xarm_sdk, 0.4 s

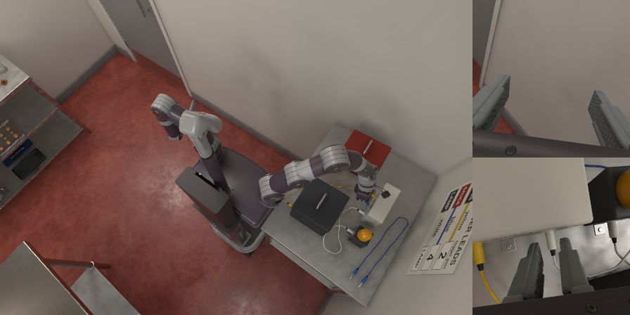R 289 -563 104, -26 -39 -88, -96 0 28, 22. L 204 488 179, 83 50 -25, 56 -78 28, 94. Base. Camera -250 -379 1451, 26 31 -91, 60 -79 -10
right.set_servo_cartesian([289.3, -562.7, 104.2, 162.2, -21.8, -83.3])
right.set_gripper_position(203)
left.set_servo_cartesian([204.2, 488.1, 178.7, 132.3, -67.7, 81.3])
left.set_gripper_position(850)
base.move(0.0, 0.0, 0.0)

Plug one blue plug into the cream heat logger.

right.set_servo_cartesian([286.2, -564.8, 137.6, 162.6, -21.8, -84.2])
left.set_servo_cartesian([204.4, 487.9, 178.8, 132.1, -67.7, 81.5])
base.move(0.0, -0.1, 0.0)
